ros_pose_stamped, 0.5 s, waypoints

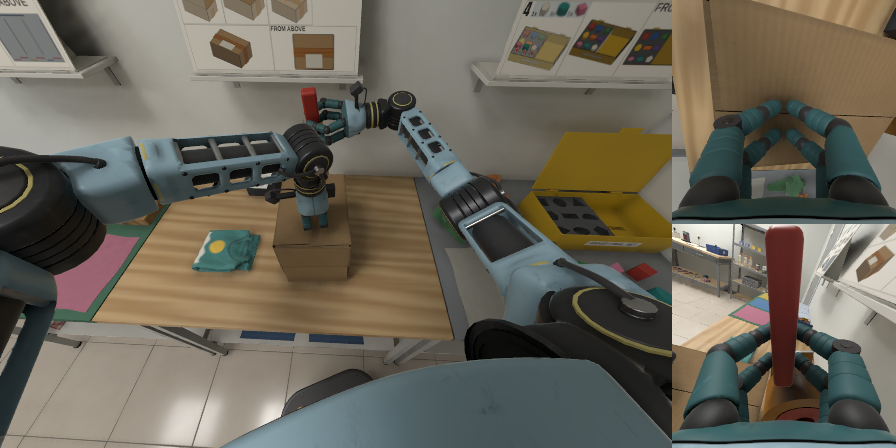R 659 -157 351, 27 96 -11, 92 -22 31, 15, tips 19 -16 130, 19 15 131, -19 15 131, -19 -17 131. L 479 -98 210, 20 -4 -98, 97 -15 20, 4, tips 18 10 131, 19 -10 131, -19 -10 131, -19 10 131. Base. Head -20 52. Camera 124 -27 640, 58 -21 -78, -34 -94 0
right_pose: {position: {x: 0.6593, y: -0.1571, z: 0.3512}, orientation: {x: -0.515, y: -0.536, z: -0.589, w: 0.316}}
right_gripper: {position: 0.0151}
right_thumb: {thumb_x: 0.0186, thumb_y: -0.0160, thumb_z: 0.1300}
right_index: {index_x: 0.0186, index_y: 0.0153, index_z: 0.1310}
right_middle: {middle_x: -0.0186, middle_y: 0.0147, middle_z: 0.1310}
right_ring: {ring_x: -0.0186, ring_y: -0.0165, ring_z: 0.1311}
left_pose: {position: {x: 0.4792, y: -0.0985, z: 0.2101}, orientation: {x: 0.757, y: 0.646, z: 0.064, w: 0.079}}
left_gripper: {position: 0.0037}
left_thumb: {thumb_x: 0.0184, thumb_y: 0.0100, thumb_z: 0.1309}
left_index: {index_x: 0.0186, index_y: -0.0099, index_z: 0.1309}
left_middle: {middle_x: -0.0186, middle_y: -0.0103, middle_z: 0.1311}
left_ring: {ring_x: -0.0186, ring_y: 0.0099, ring_z: 0.1311}
base: {forward: 0.0000, left: 0.0000, turn_left: 0.000}
head: {pan: -0.349, tilt: 0.900}

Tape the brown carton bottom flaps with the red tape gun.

right_pose: {position: {x: 0.6694, y: -0.1463, z: 0.3438}, orientation: {x: -0.523, y: -0.495, z: -0.612, w: 0.326}}
right_gripper: {position: 0.0001}
right_thumb: {thumb_x: 0.0186, thumb_y: 0.0061, thumb_z: 0.1199}
right_index: {index_x: 0.0186, index_y: -0.0226, index_z: 0.1050}
right_middle: {middle_x: -0.0186, middle_y: -0.0221, middle_z: 0.1056}
right_ring: {ring_x: -0.0186, ring_y: 0.0222, ring_z: 0.1058}
left_pose: {position: {x: 0.4807, y: -0.0981, z: 0.2042}, orientation: {x: 0.757, y: 0.645, z: 0.064, w: 0.080}}
left_gripper: {position: 0.0111}
left_thumb: {thumb_x: 0.0188, thumb_y: 0.0099, thumb_z: 0.1312}
left_index: {index_x: 0.0186, index_y: -0.0176, index_z: 0.1330}
left_middle: {middle_x: -0.0186, middle_y: -0.0143, middle_z: 0.1332}
left_ring: {ring_x: -0.0186, ring_y: 0.0100, ring_z: 0.1315}
base: {forward: -0.0002, left: 0.0000, turn_left: 0.001}
